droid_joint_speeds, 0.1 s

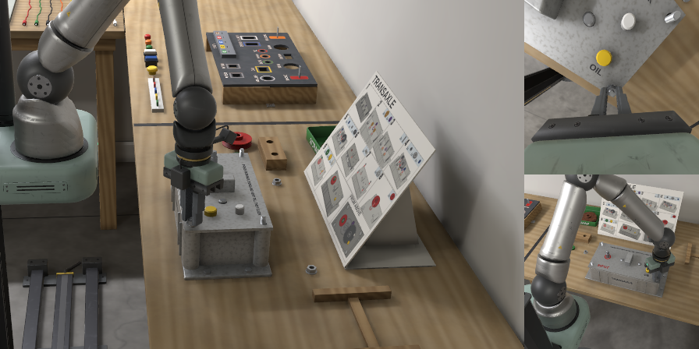R joints 10 32 -49 120 36 44 58, 321 -329 120, 0 0 -100, 66 -75 0, 16. Torso joints 576. Camera 173 -1766 957, 17 87 -46, 99 -16 6

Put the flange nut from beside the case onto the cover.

[-0.32, 0.27, -0.47, -0.02, 0.44, 0.23, 1.84, 1.00, 0.000]
